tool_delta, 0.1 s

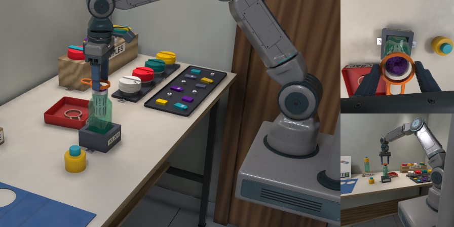R -167 545 1294, 0 100 -1, -22 -1 -98, 56. Base. Camera 746, 3 44 90, 100 -6 0

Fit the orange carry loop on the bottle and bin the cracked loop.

R500499511500500500497 B500500500
